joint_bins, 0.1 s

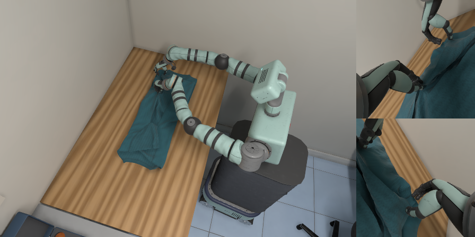R joints 91 37 -64 33 100 -69 14, 751 -229 883, -9 -9 -99, 94 32 -11, 28, tips 13 21 104, 18 60 105, 4 63 105. L joints 94 10 -60 48 59 -75 74, 700 -79 898, 14 -1 -99, -98 14 -14, 0, tips 13 -32 105, 19 -41 105, 6 -41 107. Torso joints 177. Base. Camera 250 791 2061, 18 -52 -83, -91 -40 5

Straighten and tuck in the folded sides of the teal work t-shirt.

127 128 128 129 127 130 128 75 128 128 128 128 127 128 128 127 128 128 128 128 128 128 128 128 0 128 128 128 128 128 128 128 128 128 128 128 128 128
